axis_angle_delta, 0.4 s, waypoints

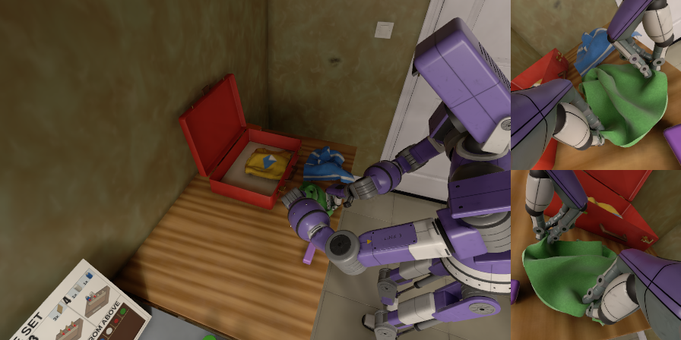R 378 -144 34, 4 -3 -100, 84 -55 5, 0, tips 15 36 125, 26 47 124, 4 50 125, -13 47 121. L 496 -74 36, 1 -5 -100, -11 99 -5, 0, tips 13 -39 125, 19 -53 126, 4 -50 125, -13 -47 122. Base. Camera 348 735 1009, 28 -68 -67, -94 -35 -3

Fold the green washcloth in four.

right position: 0.9 -1.0 4.9; rotation: 0.06 0.11 0.99 8.0; thumb: 0.3 2.5 -1.0; index: -0.7 -1.2 -0.5; middle: 0.0 -0.5 -0.3; ring: 0.0 0.0 0.0
left position: 0.3 1.3 4.9; rotation: 0.11 0.07 0.99 8.5; thumb: 0.5 -2.7 -1.2; index: 0.1 1.7 -0.7; middle: 0.1 0.7 -0.4; ring: 0.0 -0.1 0.0
base: 0.0 0.0 0.0
